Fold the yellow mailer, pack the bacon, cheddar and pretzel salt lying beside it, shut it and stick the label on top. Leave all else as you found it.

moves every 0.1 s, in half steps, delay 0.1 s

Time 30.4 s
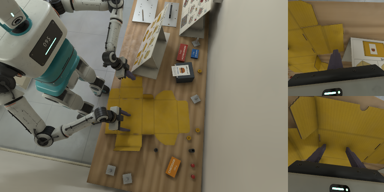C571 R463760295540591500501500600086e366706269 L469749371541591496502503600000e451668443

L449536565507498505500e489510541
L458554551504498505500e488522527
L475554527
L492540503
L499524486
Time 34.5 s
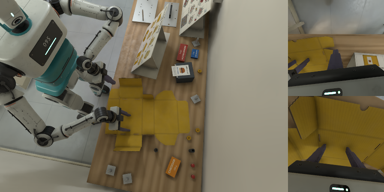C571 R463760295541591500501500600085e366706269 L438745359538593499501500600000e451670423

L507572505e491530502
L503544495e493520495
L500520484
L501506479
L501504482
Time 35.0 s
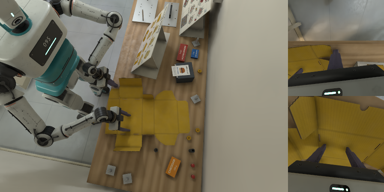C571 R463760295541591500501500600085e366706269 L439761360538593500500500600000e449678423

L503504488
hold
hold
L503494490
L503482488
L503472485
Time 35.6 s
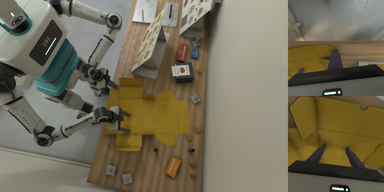C571 R463760295541591500501500600085e366706269 L438760359538593501500499600000e448678421

L504468482494502499500
L503464478487504500500
L503464472480506500500
L504468459474510500500e507484525
L504474446473512501500e505486519
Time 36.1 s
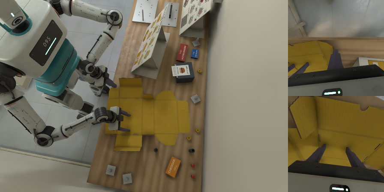C571 R463760295541591500501500600085e366706269 L439752356538592494502505600000e450674424

L504486434e499496486
L505500425496502501500e492504448
L504508428506496501500e485506426
L501508436510496500500e479506422
L500522439507498499500e476512430
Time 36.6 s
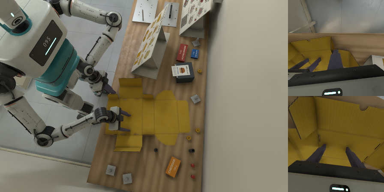C571 R464760295541591500500500600085e366706269 L439748340537592484506514599000e449673416

L500538444503498500500e475518446
L502548460
L502548473
L502534486
L502514496
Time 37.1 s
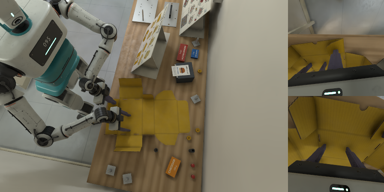C571 R464760295541591500500500600085e366706269 L439757328537592489504510599000e442678402

L503480513
L503450530
L504442548e529464543
L502450557498502501500
L502446554503500500500
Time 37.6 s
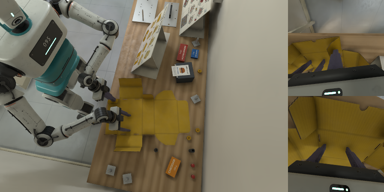C571 R464760295541591500500500600085e366706269 L439750333537592488505511599000e446674408

L503440543510496500500
L503460523
L503488508
hold
hold
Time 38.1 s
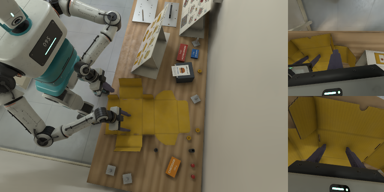C571 R464760295541591500500500600085e366706269 L438739343538592491504508600000e449668414

hold
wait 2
L503504498
hold
hold
L504502499
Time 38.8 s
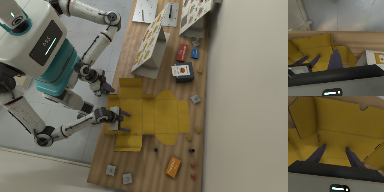C571 R464760295541591500500500600085e366706269 L439739343538592491504508600000e449668414

hold
L479506493499500498500
L437510481496502495500e485512458
L421522478495502494500e477520444
L437536481495502494500e476526453
L467544490
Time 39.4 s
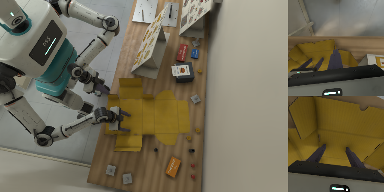C571 R464760295541591500500500600085e366706269 L428741340541591489505510599000e446671406

L499544496
L519530498
L527502499
L534482498
L548474500
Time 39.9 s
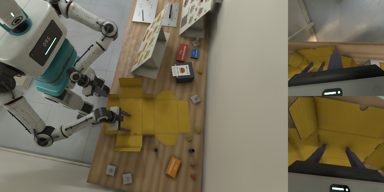C571 R464760295541591500500500600085e366706269 L426748338542590487506511599000e444675405

L564474501e518470526
L576478499e519468531
L587488500
L591504502
L586520503
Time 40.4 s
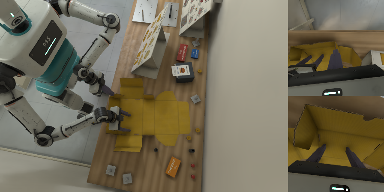C571 R464760295542591499501500600086e366706269 L440740338542590487506512599000e449668412

L575536505
L572528504502500499500e505498519
L579502504503500498500
L592472501502500496500
L598458499501500494500
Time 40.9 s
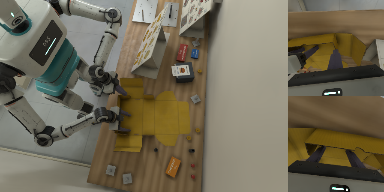C571 R464760295541591499501500600086e366706269 L461741338544589487506511599000e451666418

L600470498501500494500e505476509
L602492497e501488502
L604506497e499500496
L606510498e497508490
L600514498e495512487
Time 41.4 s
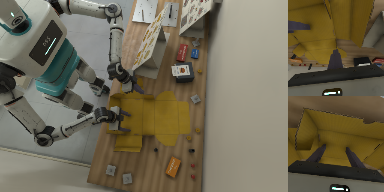C571 R464760295541591499501500600086e366706269 L489735338546588488506510599000e451662419

L592520497e493514478
L569536497e490520477
L534554498
L503554498
L485536497
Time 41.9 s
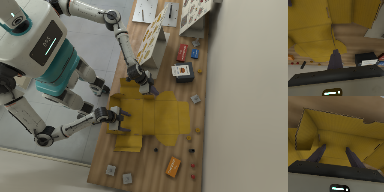C571 R464760295541591499501500600086e366706269 L509742338546588488506510599000e449667413

L478510497
L474492500
L469482499
L459478496
L446480496
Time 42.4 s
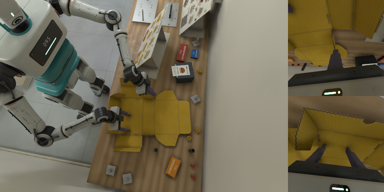C571 R464760295541591499501500600086e366706269 L504743338548587488506511599000e450667416

L432486497e505484513
L421498496e503490510
L418510499e501500504
L423524499e500506503
L434534501e498512494
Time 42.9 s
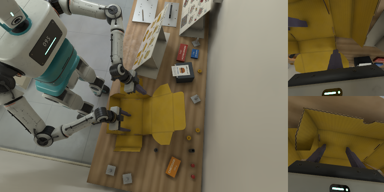C571 R464760295541591500501500600086e366706269 L487737338549586487506511599000e451663420

L449540500
L467542500
L483538501
hold
L508522504
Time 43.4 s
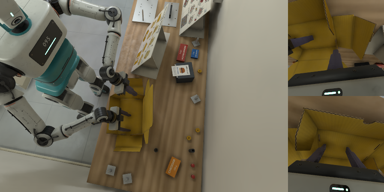C571 R464760295542591500501500600086e366706269 L474742337547587487507511599000e451666419

L511520504
hold
R493508501501500507460
R496466501501500507460
R499426496502506503460
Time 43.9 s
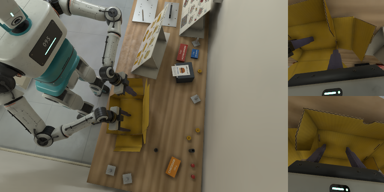C571 R463760295541591500501500600086e367706269 L474742337546588487507511599000e451666419

R500404490506516501469e518468481
R494418482510526500500e510474484
R490438475516538500500
R487454470523548500500 L500506500500500500500
R483458465524556499500
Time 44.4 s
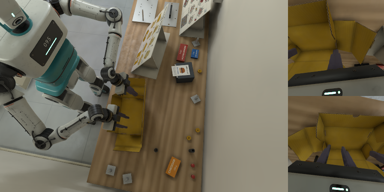C571 R462739292540592499520492598045e369701265 L475744338547588488506511599000e451667419

R479464463527562499500
R476472466530564499500
R475480469530562499500
R475492474530558499500
R473502478529556498500
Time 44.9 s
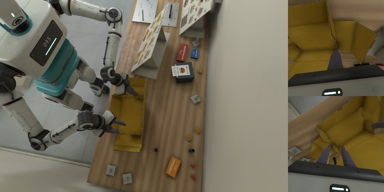C571 R456730282541591501569469565045e364702264 L475744338547587487506511599000e451667419

R470506481530556499500
R468510482532556498500
R469512483532556498500
R476510486524544499500
R489504493511522501500
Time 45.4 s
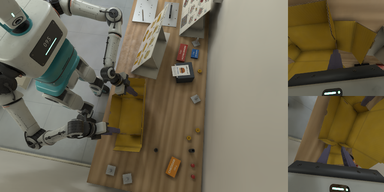C571 R447731277544589505589455509045e353709267 L475744338547587487506511599000e451667419

hold
hold
hold
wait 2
R498500501
R498498501
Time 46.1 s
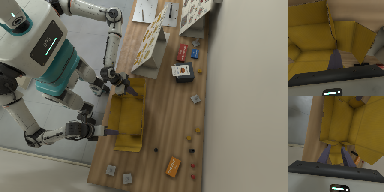C571 R446731276544589505590456498045e352710268 L475744338547587487506511599000e451667419

hold
hold
hold
R508520504500504500500
R516538508501508502500
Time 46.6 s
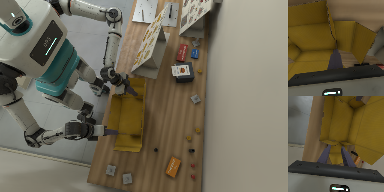C571 R446731276545589505590455498045e352710268 L475744338547587487506511599000e451667419

R519534505501508504500
R520522502502502509500
R523518500504500518500
R530522499506498523500
R539526498507498528500
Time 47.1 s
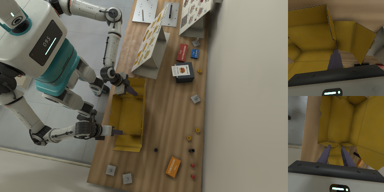C571 R452737277536593505593464494044e359710270 L475744338547587487506511599000e451667419

R543530497508498532500
R543536497508498532500
R539540498506500531500
R532540498505500526500
R523538497505500519500
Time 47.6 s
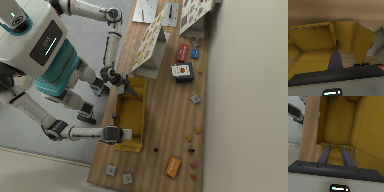C571 R463741276507599512600493493044e385698275 L475744338547588487506511599000e451667419

R510530497503500510500
R502522499
hold
hold
L499466524496484498540
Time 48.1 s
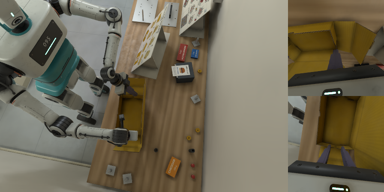C571 R466743276501599514600500493043e393691279 L475744338547587487506511599000e451667419

L497430551493466495540
L495422562487458493540e511466543
L495436565481454492540
L493458566474452490540
L493476566466450489540
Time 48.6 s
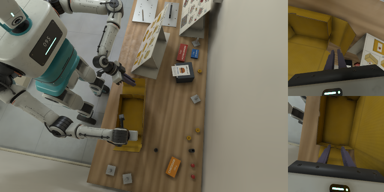C571 R466743276502599514600499493043e393692279 L473728353555583493474524594024e453662428

L493486569460448488521
L493490569459446486500e493526559
L493498566462450487500e489528547
L494510558466456489500e485538542
L496542537475468491500e478568530
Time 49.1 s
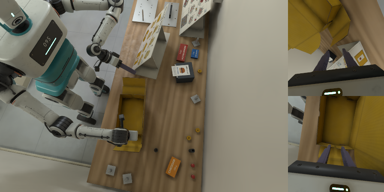C571 R466743276502599514600499493044e393692279 L470725371568573493442559557055e451668445

L498576514485480497500e467596516
L500596500492488499500e456606512
L501598492494494499500e449600507
L500582480497496500500e453584491
L498560466e459568477
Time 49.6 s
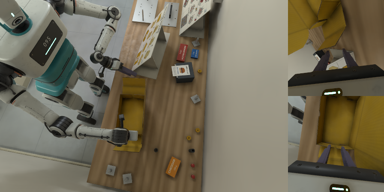C571 R466743276502599514600499493044e393692279 L470746374571571495436566540055e441692450

L498532448498500501500e465556462
L497510438e470548449
L497498438502502499500e475536446
L498490446504504499500e480526449
L498480456507508499500e486516460
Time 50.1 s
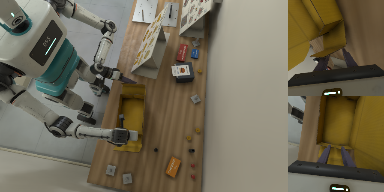C571 R466743276502599514600499493044e393692279 L469751360571570496436566539055e432707439

L500472462510512500500e493508465
L499472457513516500500e502496460
L499470453514516499500
L499474447514516499500
L501480443516516500500
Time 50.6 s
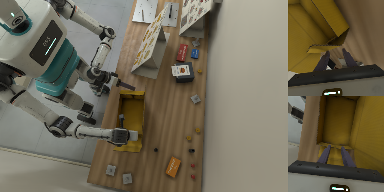C571 R466743276502599514600499493044e393692279 L468743349571570496442562553055e431708427

L501488443516518500500
L502496448517520499500
L504504463524526499500e512474467
L507508479532532498500e519472482
L507510487534534498500
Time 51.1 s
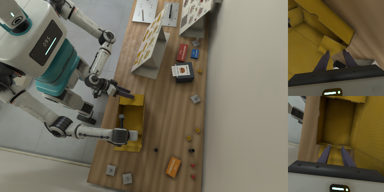C571 R466743276502599514600499493043e393692279 L469741336571570495456550575055e433702413

L509512488536536500500
L510514487536536500500
L511518489537536499500
L517518489536536497500
L523522490533532494500e511476491
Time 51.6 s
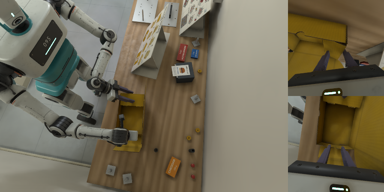C571 R466743276502599514600499493043e393692279 L471744333571570495487520597056e436696410

L537526492529526488500
L549528495521520481500
L556528497511512479500
L556524500503504478500
L536514500499500486500
